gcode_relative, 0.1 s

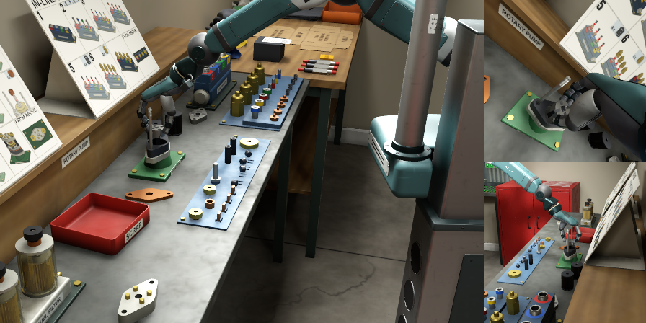R 291 683 909, 1 1 -100, 33 95 1, 30, tips 16 25 124, 21 70 125, 4 70 125. Base. Camera -1101 529 1472, 91 -4 -42, -3 -100 3

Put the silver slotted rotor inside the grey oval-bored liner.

G91 G1 X0.1 Y0.1 Z-6.4 A0.0 B0.0 C0.0 S15.9
